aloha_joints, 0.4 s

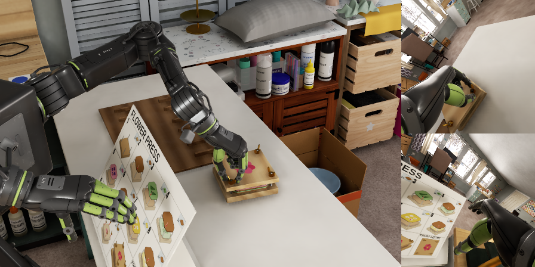R joints 139 58 -115 129 72 -43 57, 450 -117 267, 36 21 -91, 78 46 42, 96, tips 15 -12 123, 21 106 124, 4 107 125, -13 107 122, -28 105 102. L joints 117 66 -122 114 61 -63 73, 500 328 70, 0 0 -100, -96 -27 0, 6, tips 16 -32 125, 21 -62 127, 7 -44 75, -10 -40 66, -22 -39 60. Torso joints 305. Base. Camera 918 -630 870, -39 75 -54, 90 44 -4
[2.041, 1.144, -2.136, 1.990, 1.062, -1.107, 1.266, 0.06, 0.016, -0.032, 0.125, 0.021, -0.062, 0.127, 0.007, -0.044, 0.075, -0.010, -0.040, 0.066, -0.022, -0.039, 0.060, 2.418, 1.018, -2.000, 2.257, 1.259, -0.749, 0.990, 1.00, 0.015, -0.012, 0.123, 0.021, 0.106, 0.124, 0.004, 0.107, 0.125, -0.013, 0.107, 0.122, -0.028, 0.105, 0.102, 0.305, 0.000, 0.000, 0.000]

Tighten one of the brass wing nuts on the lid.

[2.036, 1.143, -2.139, 1.990, 1.062, -1.100, 1.264, 0.00, 0.011, -0.035, 0.125, 0.022, -0.057, 0.126, 0.007, -0.044, 0.075, -0.010, -0.040, 0.066, -0.021, -0.039, 0.060, 2.418, 1.018, -2.000, 2.256, 1.260, -0.749, 0.990, 1.00, 0.014, -0.012, 0.123, 0.021, 0.106, 0.124, 0.004, 0.106, 0.125, -0.013, 0.107, 0.122, -0.029, 0.105, 0.102, 0.305, 0.000, 0.000, 0.000]
